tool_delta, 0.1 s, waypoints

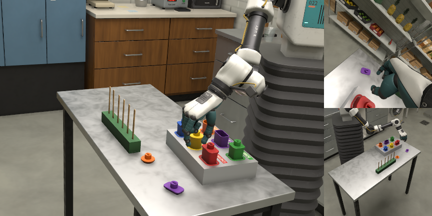R 133 507 1075, -4 100 -1, -87 -4 -49, 22, tips 15 21 124, 15 72 125, 7 43 74, -10 40 66, -22 39 59. Base. Camera 641, 3 36 93, 100 -7 0

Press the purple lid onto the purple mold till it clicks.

R502505508499501489500t500500500i500500500m500500500r500500500l501500500 B500500500
